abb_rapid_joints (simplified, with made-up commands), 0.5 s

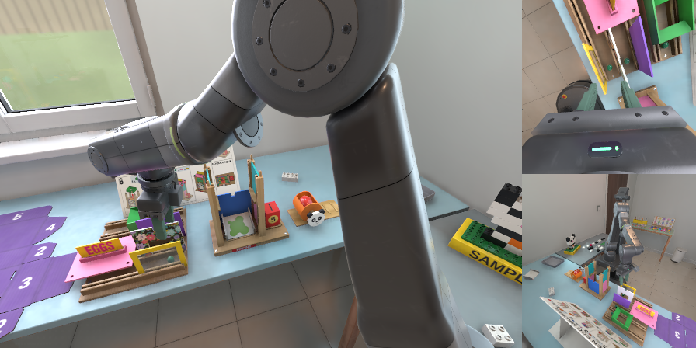R joints -46 34 76 4 64 -29, 477 355 904, 4 12 -99, 96 -29 0, 44. Torso joints 330. Base. Camera 21 242 1303, 81 -22 -54, -29 -96 -3
MoveAbsJ [-45.8,33.6,75.6,3.6,64.2,-28.6], v10, fine, tool0;
g_MoveTo 44.2;
Set_torso [330.2];
Set_base [0.0,0.0,0.0];

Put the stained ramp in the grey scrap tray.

MoveAbsJ [-46.8,24.7,93.6,2.5,46.0,-8.7], v150, fine, tool0;
Set_base [-0.2,0.2,0.0];
